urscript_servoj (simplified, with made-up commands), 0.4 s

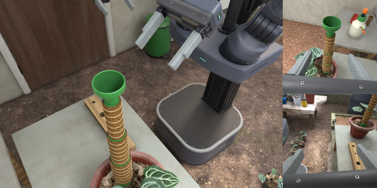R joints 16 24 -8 98 47 84 41, 438 -185 350, 2 92 -38, 98 5 17, 110. L joints 22 14 38 81 122 -43 37, 624 289 539, 82 13 -55, 16 -99 0, 74. Torso joints 497. Camera 845 557 814, -37 -54 -75, -82 57 0
right: servoj([0.2752, 0.4122, -0.1343, 1.7097, 0.8124, 1.4679, 0.7172])
right: rq_move(0)
left: servoj([0.3783, 0.2487, 0.6588, 1.4117, 2.1242, -0.7540, 0.6492])
left: rq_move(82)
set_torso([0.497])

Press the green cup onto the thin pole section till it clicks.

halt
